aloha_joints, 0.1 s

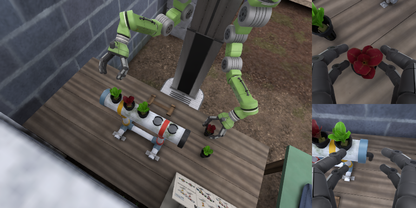R joints 17 -25 95 56 45 -93 100, 629 -282 1138, 78 8 -62, 10 -100 0, 65, tips 19 -40 147, 18 41 147, -18 41 147, -18 -41 147. L joints 30 -18 50 70 71 -106 56, 530 277 869, 48 -43 -76, -66 -75 0, 60, tips 18 38 146, 18 -37 146, -18 -38 147, -18 37 146. Torso joints 730. Base. Camera 1038 100 1825, -47 -16 -87, -45 89 8
[0.519, -0.308, 0.872, 1.218, 1.241, -1.847, 0.977, 0.47, 0.018, 0.038, 0.146, 0.018, -0.037, 0.146, -0.018, -0.038, 0.147, -0.018, 0.037, 0.146, 0.290, -0.438, 1.664, 0.986, 0.792, -1.619, 1.737, 0.52, 0.019, -0.040, 0.147, 0.018, 0.041, 0.147, -0.018, 0.041, 0.147, -0.018, -0.041, 0.147, 0.730, 0.000, 0.000, 0.000]

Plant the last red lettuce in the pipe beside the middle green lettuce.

[0.514, -0.303, 0.864, 1.214, 1.234, -1.832, 0.971, 0.44, 0.018, 0.037, 0.146, 0.018, -0.037, 0.146, -0.018, -0.036, 0.146, -0.018, 0.037, 0.146, 0.290, -0.439, 1.664, 0.986, 0.793, -1.619, 1.737, 0.52, 0.019, -0.041, 0.147, 0.018, 0.041, 0.147, -0.018, 0.041, 0.147, -0.018, -0.041, 0.147, 0.730, 0.000, 0.000, 0.000]
